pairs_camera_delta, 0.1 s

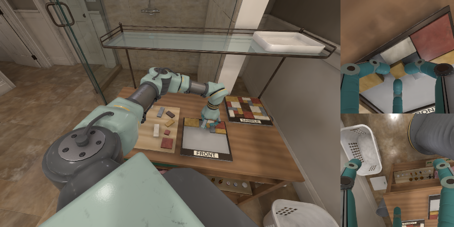R 431 300 247, 0 70 72, -68 -53 51, 142, tips 0 -82 147, 71 41 147, -71 41 147. L 216 68 759, 0 70 72, 99 12 -11, 30, tips 0 23 132, 20 -12 132, -20 -10 133. Base. Head 47 46. Camera 622, 0 -70 -72

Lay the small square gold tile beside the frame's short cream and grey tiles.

R: position x=+0 y=+0 z=+0 | L: position x=+1 y=+3 z=+4 grip=-15 thumb thumb_x=+0 thumb_y=-1 thumb_z=-1 index index_x=-4 index_y=+2 index_z=-2 middle middle_x=+4 middle_y=+2 middle_z=-2 | base forward=+0 left=+0 turn_left=+0.0
